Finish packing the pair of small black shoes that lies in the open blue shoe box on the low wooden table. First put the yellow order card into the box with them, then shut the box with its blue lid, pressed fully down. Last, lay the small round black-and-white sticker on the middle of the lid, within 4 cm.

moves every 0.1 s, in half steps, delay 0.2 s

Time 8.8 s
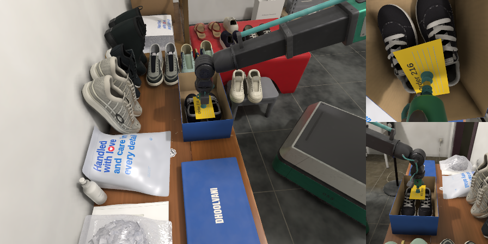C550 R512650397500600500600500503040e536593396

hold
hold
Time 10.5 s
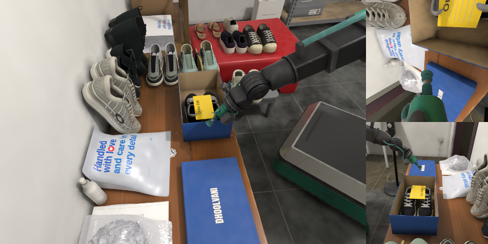C550 R514632355430571487564569533040e570589365

R502500414506482473500
R504500414510482469500
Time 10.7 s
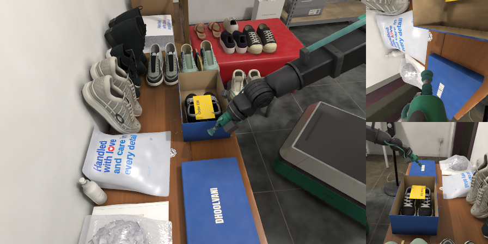C550 R514632345432571482563569536040e568588358

R504500414512482467500
R504500416514484467500
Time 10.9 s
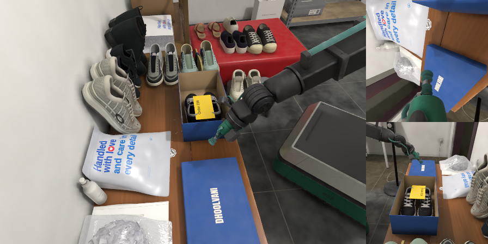C550 R514632335442579480567561543040e564585350

R504502414516484469500
R502508414516482469500
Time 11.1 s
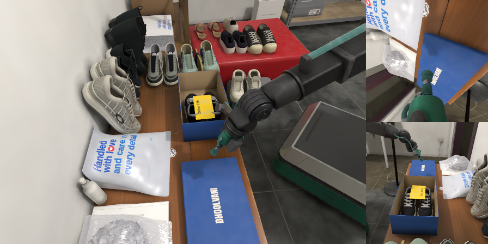C550 R514632326453586481571550550040e558583341

R502518420518482469500
R503536430518484471500
